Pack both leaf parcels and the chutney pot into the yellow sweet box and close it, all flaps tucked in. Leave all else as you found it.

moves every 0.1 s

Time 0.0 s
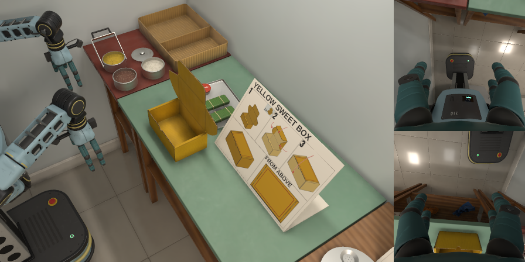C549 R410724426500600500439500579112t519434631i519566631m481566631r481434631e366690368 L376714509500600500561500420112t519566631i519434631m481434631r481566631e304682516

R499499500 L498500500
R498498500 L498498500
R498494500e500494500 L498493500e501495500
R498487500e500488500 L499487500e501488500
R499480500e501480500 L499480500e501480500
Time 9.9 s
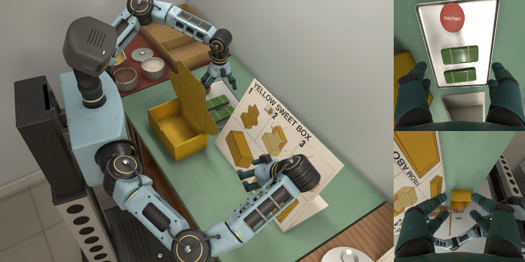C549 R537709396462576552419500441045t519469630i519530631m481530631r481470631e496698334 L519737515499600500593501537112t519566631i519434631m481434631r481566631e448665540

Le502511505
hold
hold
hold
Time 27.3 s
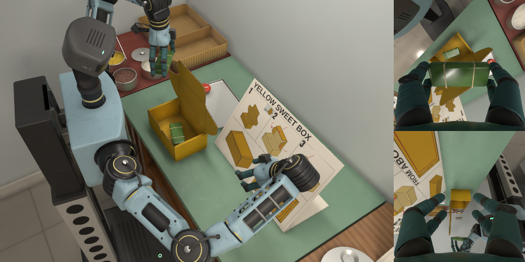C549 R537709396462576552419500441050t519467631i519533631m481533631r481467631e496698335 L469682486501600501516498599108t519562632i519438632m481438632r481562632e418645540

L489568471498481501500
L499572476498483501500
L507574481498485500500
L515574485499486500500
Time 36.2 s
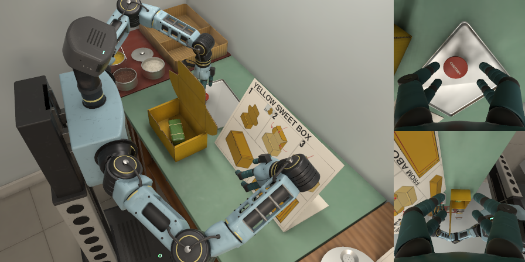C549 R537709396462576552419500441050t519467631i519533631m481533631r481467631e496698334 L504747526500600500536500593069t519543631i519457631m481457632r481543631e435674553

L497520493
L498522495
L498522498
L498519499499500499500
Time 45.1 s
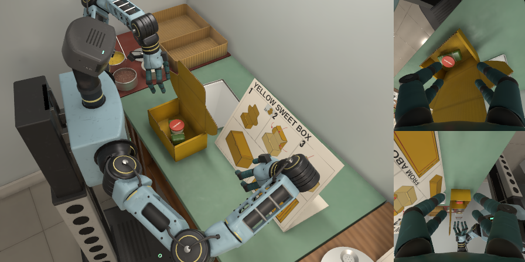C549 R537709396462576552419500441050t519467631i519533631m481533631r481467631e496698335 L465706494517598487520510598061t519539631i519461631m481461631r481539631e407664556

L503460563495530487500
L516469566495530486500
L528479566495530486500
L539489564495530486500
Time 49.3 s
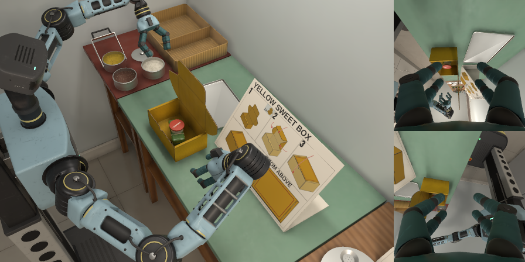C549 R504709399452576544432500426050t519467631i519533631m481533631r481467631e476698331 L460708540536579450585494552061t519539631i519461631m481461631r481539631e371676535

R499496512503502502500t500506500i500494500m500494500r500506500 L504499487
R502492526505504504500t500512500i500488500m500488500r500512500 L511499475
R504488542509506507500t500512500 L518499462500501500500
R505485554511508509500t500503499i500494499m500494499r500506499 L521499455
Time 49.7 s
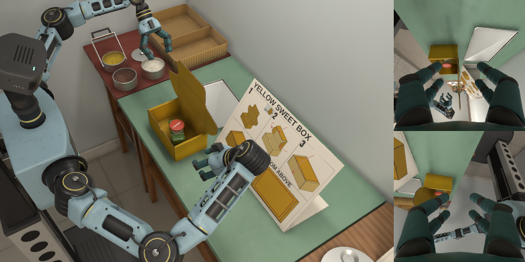C549 R505707406451573548430500429032t519477631i519524631m481524631r481476631e478699335 L462708534536579450585494552061t519539631i519461631m481461631r481539631e372676535

R505482562513509510500t500513496i500480493m500480493r500520493 L518498459
R505481566514510511500t500504500i500494499m500494499r500506499 L512498469
R505480568515510511500t500515495i500479492m500479492r500521492 L506498481
R505480569515511511500t500500501i500499501m500499501r500501501
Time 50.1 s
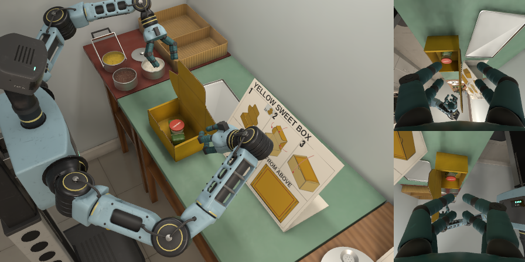C549 R507701427449559563423501436011t519485629i519512628m481512628r481488628e483701346 L468707523535579450586494551061t519539631i519461631m481461631r481539631e374675534

R505480568515511511500t500495502i500508503m500508503r500492503
R505481566515511511500i500513505m500513505r500487505
R505483558513510510500
R504486548511508508500
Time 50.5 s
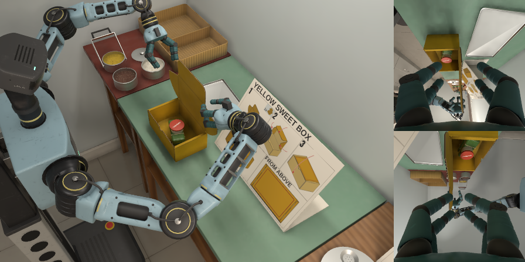C549 R509695448450542576417500445021t519481631i519518630m481518630r481482630e486703357 L468707522535579449586494551061t519539631i519461631m481461631r481539631e374675534

R502490531508506505500
hold
R499497506502502501500
R499499501
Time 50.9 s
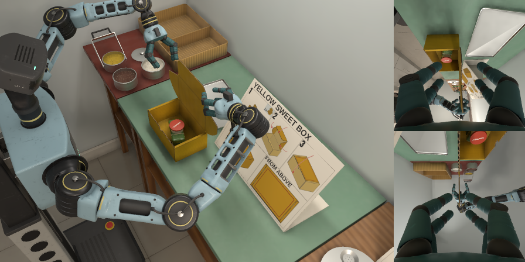C549 R509692456452535580414500448023t519480631i519519631m481520631r481480631e487704362 L468707522535579449586494551061t519539631i519461631m481461631r481539631e374675534

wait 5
R499499498 L499500498
hold
hold
hold
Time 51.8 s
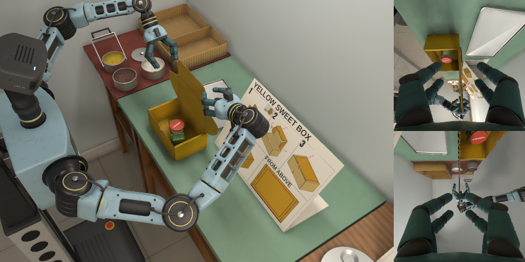C549 R510692456452535581414500449023t519480631i519519631m481520631r481480631e487704362 L468707522535579449586494551061t519539631i519461631m481461631r481539631e374675534

R492504509t500504500i500496500m500496500r500504500 Lt500494500i500506500m500506500r500494500
R486508520 Lt500488500i500512500m500512500r500488500
R480512530t500504500m500496500r500504500 Lt500488500i500512500r500488500
R478513533t500504500i500496500m500496500r500504500 L499499500t500488500i500512500m500512500r500488500
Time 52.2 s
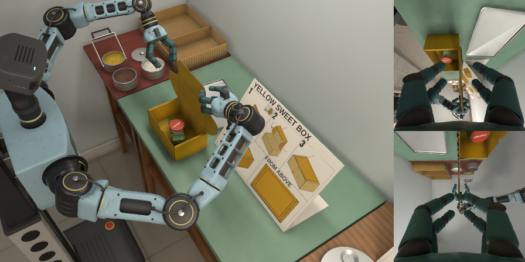C549 R506694461452535580414500449016t519484631i519516631m481516631r481484631e487705363 L468707522535579449586494551043t519529631i519470631m481469632r481531631e374675534

R483511526t500504500i500496500m500496500r500504500 Lt500498500i500502500m500502499r500498499
R488506516t500504500i500496500m500496500r500504500 Lt500496499i500507498m500508498r500492498
R494503507501501500500t500504500i500496500m500496500r500504500 Lt500496500i500505500m500506500r500495500
R496501501501501499500t500504500i500496500m500496500r500504500 Lm500505500r500496500
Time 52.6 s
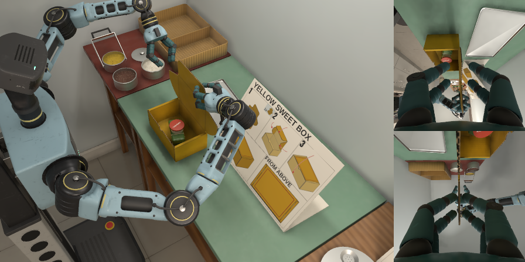C549 R502697468452535581414500449007t519489631i519512631m481512631r481488631e487707366 L468707522535579449586494551030t519523630i519477630m481477630r481523630e374675534

R495501498505500493500t500504500i500496500m500496500r500504500 Li500503501m500503501r500497501
R492501495509500486500t500505500i500496500m500496500r500504500 Lt500496499i500507498m500507498r500493498
R486503491515500475500t500505500i500496500m500496500r500504500 Lt499500500i500501500m500501500r500499500
R481504488520500466500t500499500i500501500m500496500r500499500
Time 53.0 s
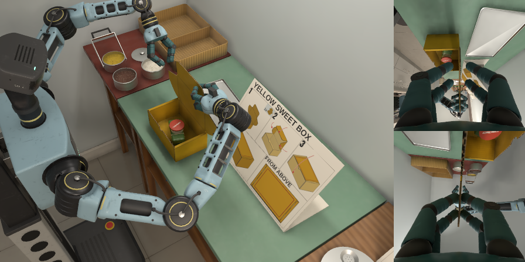C549 R501698468455534583414511449000t519493631i519509631m481508631r481491631e486709362 L468707522535579449586494551021t519519630i519481630m481481630r481519630e374675534

R478508487524500460500t500502499i500495498m500496499r500505498 Lt500501501r500502501
R478511487525499457500t500507497i500487494m500490495r500514494
R479513488526499456500t500512494i500480490m500485491r500521490
R480516488526500455500t500511494i500479489m500485491r500523488
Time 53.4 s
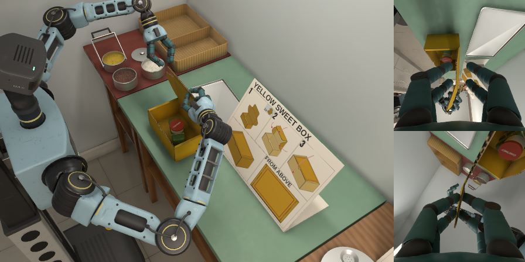C549 R494700464471526592433563461000t519496630i519510631m481503629r481488632e481716349 L468707522536578449586494551023t519520631i519480631m481480631r481520631e374675534

R483519490526500455500i500479489m500488493
R485521491526500455500
R488522493526500455500i500481490r500522489
R491524494526500455500i500482491
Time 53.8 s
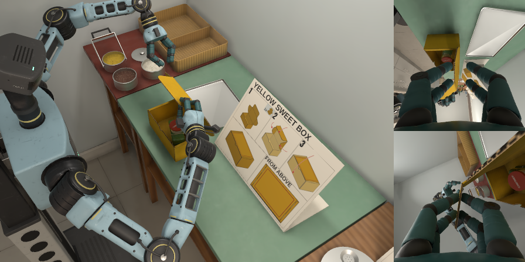C549 R489705461480510597473595485000t519495630i519508630m481503629r481489631e473725340 L468707522535579449586494551023t519520631i519480631m481480631r481520631e374675534

R493524495526500455500
R496525497526501455500
R498524498526501456500
R500523499524501459500
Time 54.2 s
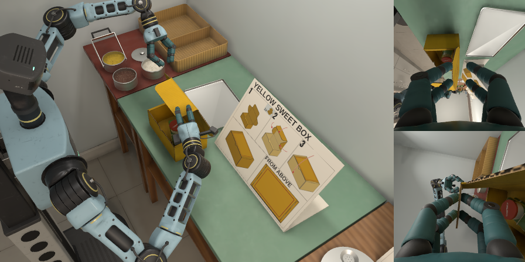C549 R487711460480491598523596513000t519494630i519508630m481504629r481490631e462741343 L468707522535579449586494551023t519520631i519480631m481480631r481520631e374675534

R501518500519501468500
R502512500512501480500i500484492r500520490
R501503500501500500500
R501495499490500518500
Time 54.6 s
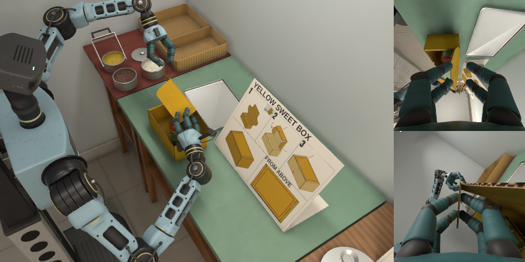C549 R487715460477482595547584528000t519494630i519507630m481505629r481491631e456749349 L468707522535579449586494551023t519520631i519480631m481480631r481520631e374675534

R501487500481500531500
R502483500477500539500
R504481502475500543500
R506480503474501544500
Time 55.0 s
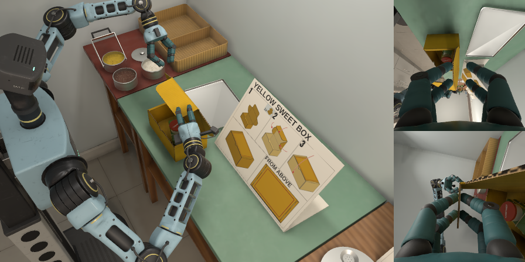C549 R488710460480495598512599507000t519494630i519507630m481505630r481491631e465737342 L468707522535579449586494551023t519520631i519480631m481480631r481520631e374675534

R507481503475501541500m500485492r500518491
R507483503479501535500
R505489501485501524500
hold
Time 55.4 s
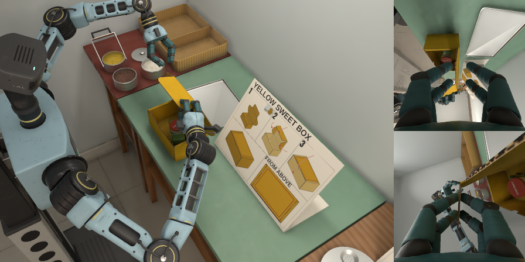C549 R490705461479511597473595484000t519494630i519507630m481505630r481491631e474724341 L468707522535579449586494551023t519520631i519480631m481480631r481520631e374675534

R501497499
hold
hold
hold
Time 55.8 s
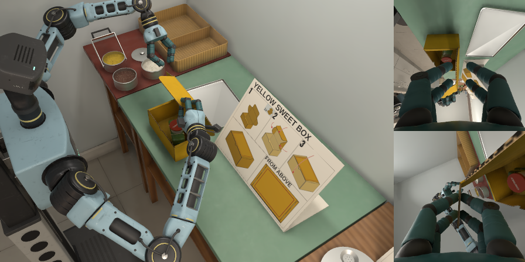C549 R490704462479513597468593481000t519494630i519508631m481505630r481491631e475723341 L468707522535579449586494551023t519520631i519480631m481480631r481520631e374675534

Rt500510495i500488494m500489494r500514493
Rt500503498i500496498m500496498r500505498
Rt500499500i500501500m500501500r500499500
Rt500497500i500503500m500503500r500497500
Rt500495500i500505500m500505500r500495500
Rt500487500i500511500m500513500r500489499
Rm500512501
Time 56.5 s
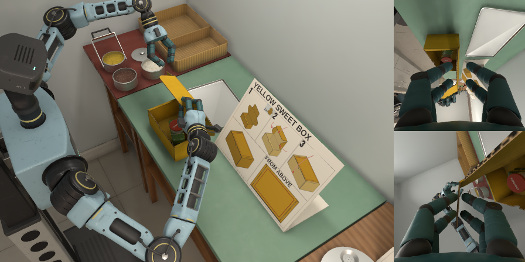C549 R490705461479513597468593481010t519487630i519513631m481511630r481485631e475723341 L468707522535579449586494551023t519520631i519480631m481480631r481520631e374675534

Rt500492500i500507500
Rt500498500r500498500
hold
R500499497500500501500
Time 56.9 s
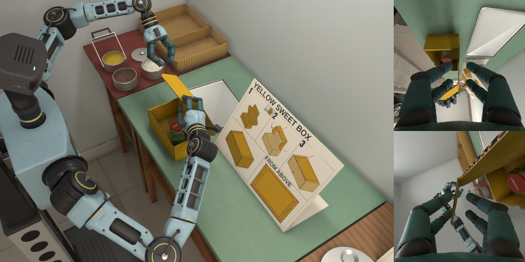C549 R490705461479513597468593481024t519480630i519520631m481519631r481479631e475723341 L468707522535579449586494551023t519520631i519480631m481480631r481520631e374675534

R504494488497500506500
R509489476493500512500
R516485466486502519500
R520486462480504523500r500501500
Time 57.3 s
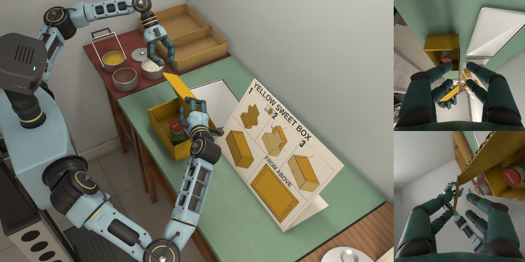C549 R493702456478517596458587475024t519480630i519520631m481520631r481479631e474719337 L468707522535579449586494551023t519520631i519480631m481480631r481520631e374675534

R524492468474507524500
R527500477468509523500
R528506486464511522500
R529509490462512521500
